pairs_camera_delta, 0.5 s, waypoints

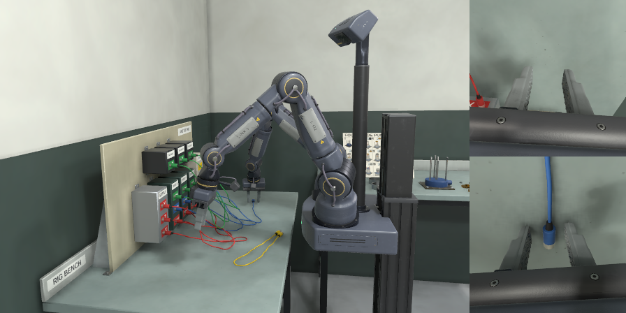R 98 225 2040, 2 86 50, -100 3 -1, 39. L -110 211 1241, -19 96 20, -19 17 -97, 34. Base. Camera 574, -2 -99 -16

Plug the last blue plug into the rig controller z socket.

R: rotation rx=+0.0 ry=-0.7 rz=-0.1 grip=-39 | L: position x=+0 y=+0 z=+0 | base forward=+0 left=+0 turn_left=+0.0
